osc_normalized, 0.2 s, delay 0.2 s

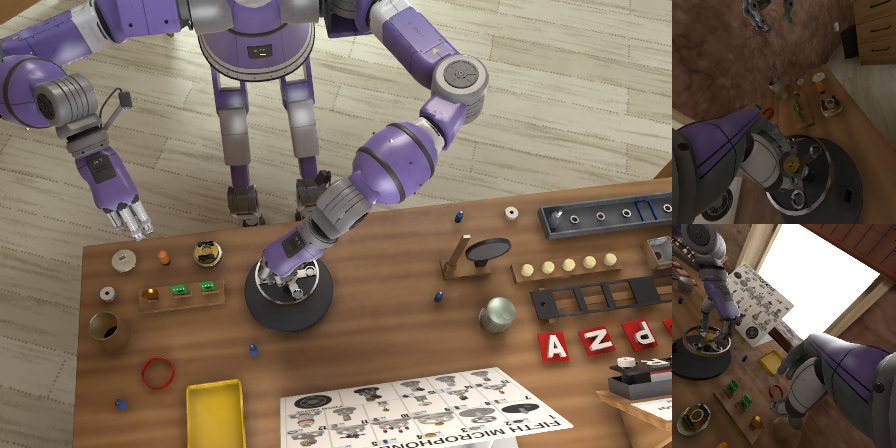R 468 -245 243, 20 7 -98, 92 33 21, 36, tips 15 21 124, 24 72 125, 6 72 125, -10 40 66. L 541 -5 116, -1 1 -100, -26 97 1, 33, tips 15 -22 125, 24 -70 125, 6 -70 125, -10 -40 66. Base. Camera 988 -13 1147, -45 10 -89, 16 99 3

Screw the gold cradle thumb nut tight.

[0.000, 0.000, 0.000, 0.000, 0.000, 0.000, 0.25, 0.000, 0.000, 0.000, 0.000, 0.000, 0.000, 0.000, 0.000, 0.000, 0.000, 0.000, 0.000, -0.001, -0.001, -0.006, 0.008, 0.003, 0.444, 0.32, 0.000, 0.000, 0.000, 0.000, 0.000, 0.000, 0.000, 0.000, 0.000, 0.000, 0.000, 0.000, 0.000, 0.000, 0.000]
